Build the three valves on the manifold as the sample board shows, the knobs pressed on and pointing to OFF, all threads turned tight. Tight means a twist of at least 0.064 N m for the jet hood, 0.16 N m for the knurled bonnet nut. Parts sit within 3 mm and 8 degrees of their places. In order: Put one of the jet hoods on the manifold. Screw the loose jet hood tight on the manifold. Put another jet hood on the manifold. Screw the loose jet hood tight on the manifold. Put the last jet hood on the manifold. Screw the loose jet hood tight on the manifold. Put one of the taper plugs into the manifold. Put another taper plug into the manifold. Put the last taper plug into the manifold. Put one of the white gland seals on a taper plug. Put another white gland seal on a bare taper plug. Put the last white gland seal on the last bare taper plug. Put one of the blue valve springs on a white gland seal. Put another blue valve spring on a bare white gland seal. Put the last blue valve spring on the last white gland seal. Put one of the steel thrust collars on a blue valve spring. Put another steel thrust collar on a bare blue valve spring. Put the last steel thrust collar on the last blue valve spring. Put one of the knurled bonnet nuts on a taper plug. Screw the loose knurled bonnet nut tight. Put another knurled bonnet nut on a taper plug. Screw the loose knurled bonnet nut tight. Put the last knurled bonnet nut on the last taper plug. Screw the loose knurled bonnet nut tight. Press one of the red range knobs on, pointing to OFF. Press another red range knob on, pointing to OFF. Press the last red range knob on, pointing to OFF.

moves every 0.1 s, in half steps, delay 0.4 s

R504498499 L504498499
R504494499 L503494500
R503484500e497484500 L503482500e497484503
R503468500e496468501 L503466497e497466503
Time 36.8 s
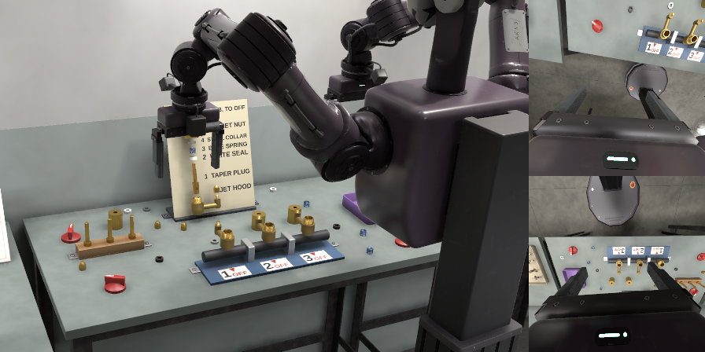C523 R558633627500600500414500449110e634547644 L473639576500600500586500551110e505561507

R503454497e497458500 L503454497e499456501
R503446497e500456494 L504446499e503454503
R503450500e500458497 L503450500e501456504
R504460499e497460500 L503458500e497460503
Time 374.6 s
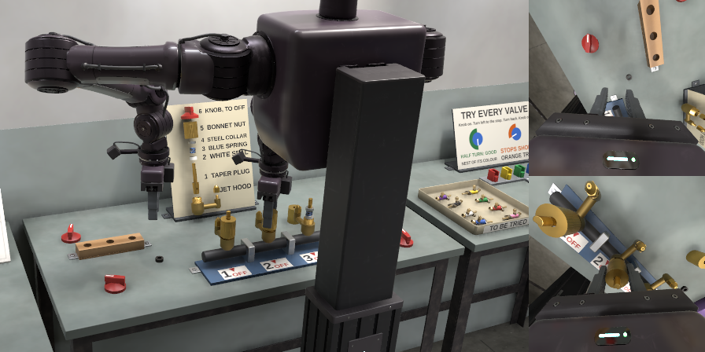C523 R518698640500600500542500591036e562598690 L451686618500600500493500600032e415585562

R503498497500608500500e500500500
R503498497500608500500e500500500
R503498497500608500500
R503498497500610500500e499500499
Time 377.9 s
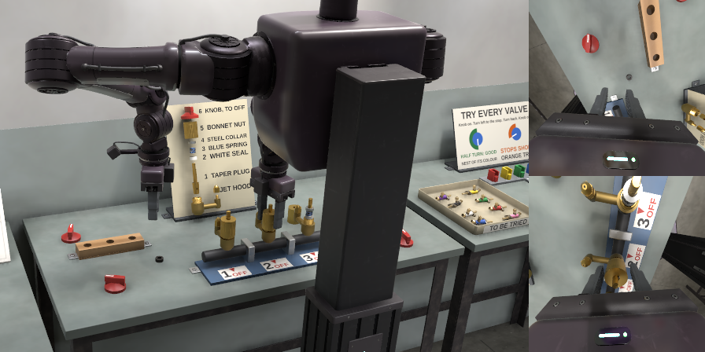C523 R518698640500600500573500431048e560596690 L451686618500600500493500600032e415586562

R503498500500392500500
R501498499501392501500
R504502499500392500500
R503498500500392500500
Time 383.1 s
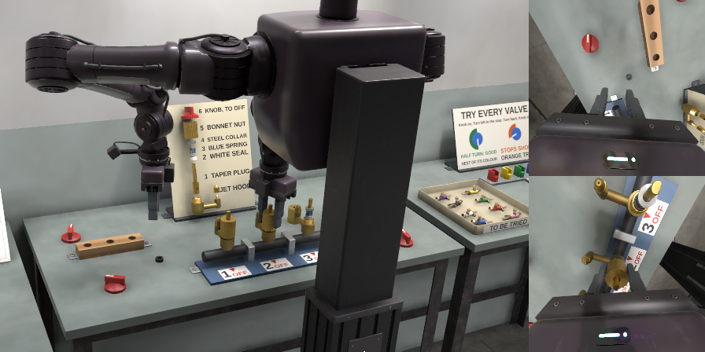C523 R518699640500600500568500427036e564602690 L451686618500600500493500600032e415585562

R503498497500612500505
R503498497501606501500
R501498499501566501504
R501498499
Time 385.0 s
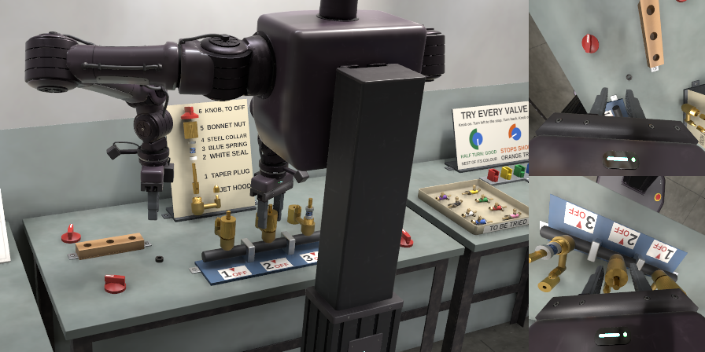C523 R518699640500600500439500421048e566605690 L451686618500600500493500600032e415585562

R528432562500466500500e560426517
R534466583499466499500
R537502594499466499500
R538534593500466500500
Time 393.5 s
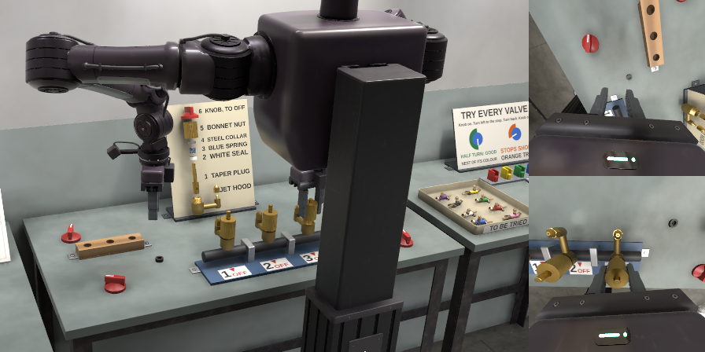C523 R543697652500600501585500553035e587589697 L451686618500600500493500600032e415585562

R501504499500586500500
R501502499500600500500
R501502499500600500500e516522499
R503502497499602501500
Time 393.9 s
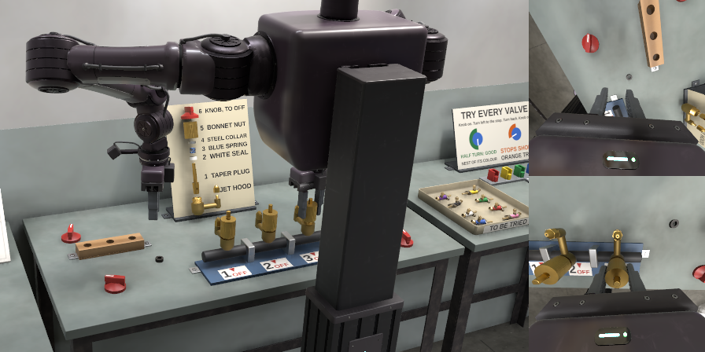C523 R543698652500600500591500543035e588590697 L451686618500600500493500600032e415585562

R503502497499602501500
R503502497500602500500e516520499
R503502497500602500500
R503502497501602501500
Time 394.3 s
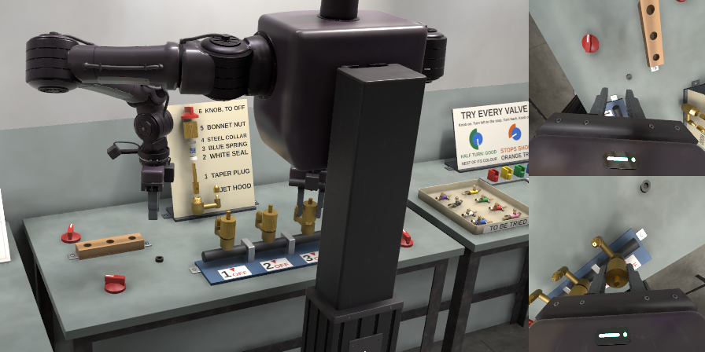C523 R543698652500600500598500478035e591594696 L451686618500600500493500600032e415585562

R503500497501600501500e513518496
R503500497500602503500
R503500497500602503500
R504500496501600501500e510516496
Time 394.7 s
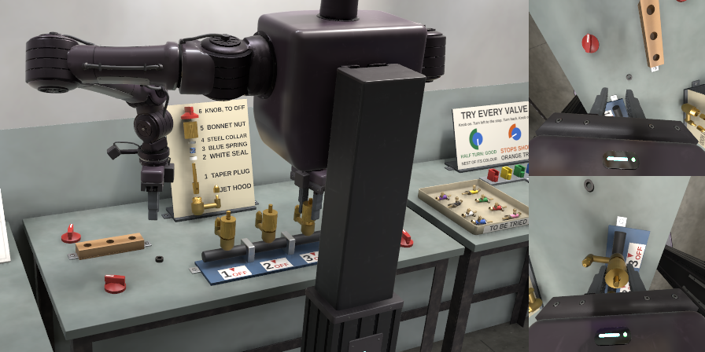C523 R542698652500600500555500417035e594599696 L451686618500600500493500600032e415585562

R504500496500600500500
R504500496500602500500
R504500496500594500513
R504500496500560500500
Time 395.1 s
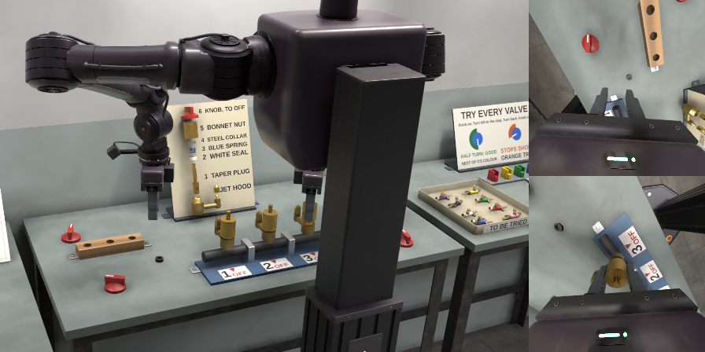C523 R542698652500600500483500401035e597603694 L451686618500600500493500600032e415585562

hold
hold
hold
hold
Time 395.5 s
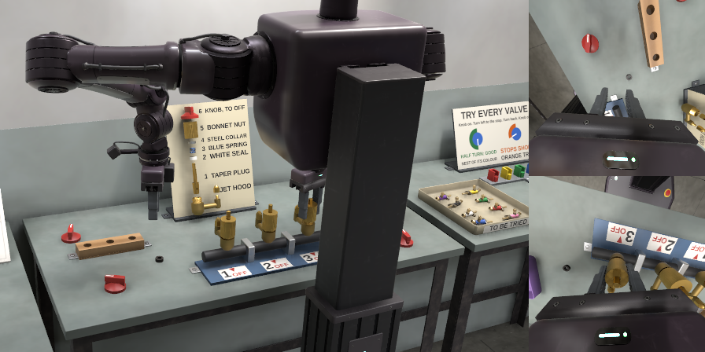C523 R542698652500600500424500436035e599607693 L451686618500600500493500600032e415585562

hold
hold
R501498499500454500500e494488505
R501498499500408500500
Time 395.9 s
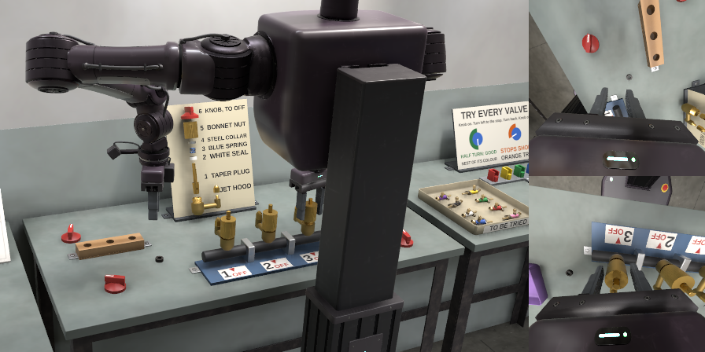C523 R543698652500600500421500439048e600607693 L451686618500600500493500600032e415585562

R501500499500394500500e488478508
R501500499500392500500
R501498499501390501500
R503498497500390500500e490480507
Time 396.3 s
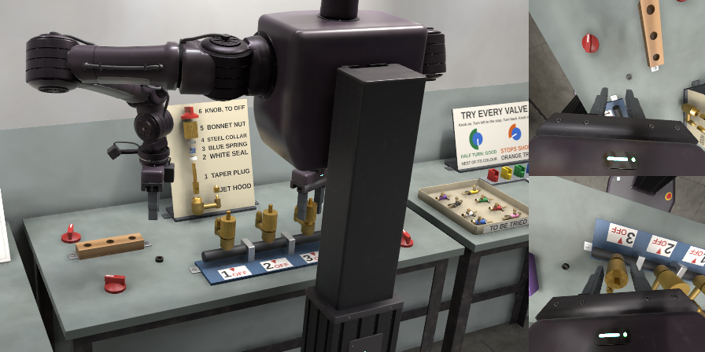C523 R543698652500600500438500422048e599606693 L451686618500600500493500600032e415585562

R504498499500392500500
R501498499500392500500e486476505
R501500499500392500500
R503500500500392500500
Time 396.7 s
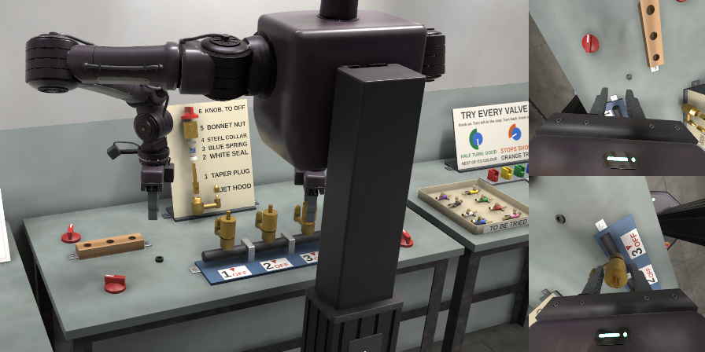C523 R543698652500600500515500401048e597602695 L451686618500600500493500600032e415585562

R503500500500392500500e484476504
R503498497500390500500
R501498499501392501500
R503498500501392501500
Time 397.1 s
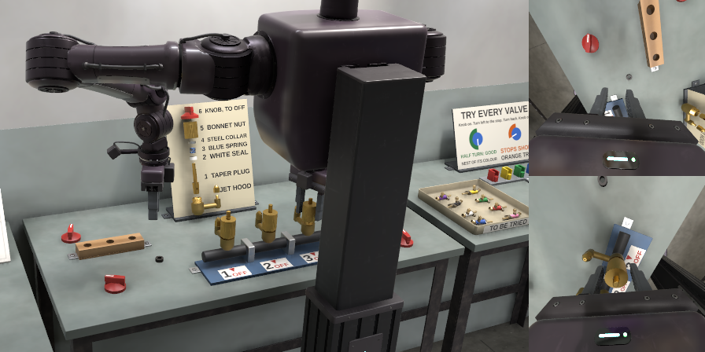C523 R543698652500600500583500444048e594598696 L451686618500600500493500600032e415585562

R503500500500390500500e479472501
R503500497500390500500
R501498499500392500500
R501498499500392500500e494490500
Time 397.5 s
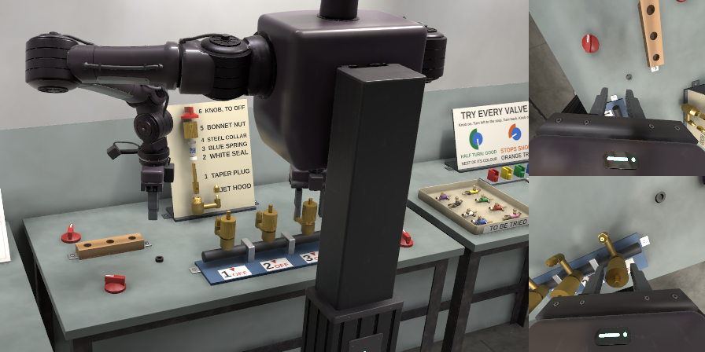C523 R543698652500600500597500523048e590593696 L451686618500600500493500600032e415585562

R503500500500392500500
R504500499500392500500e504502502
R503498500500392500500e507506499
R501498499500392500500
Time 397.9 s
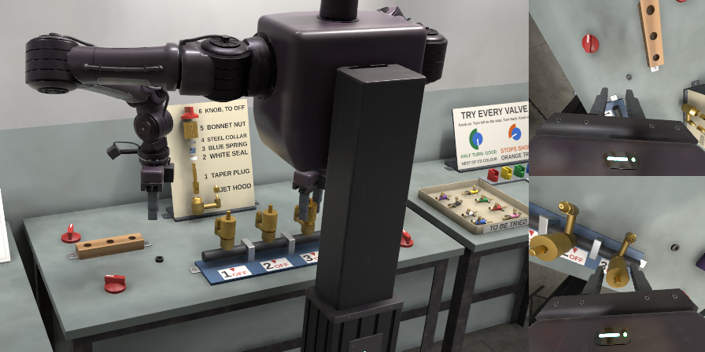C523 R543698652500600500549500587048e586587697 L451686618500600500493500600032e415586562

R501498499501390501500e503500500
R501498499500390500500
R504500499500392500500e504502502
R503500500500392500500 Le498498504
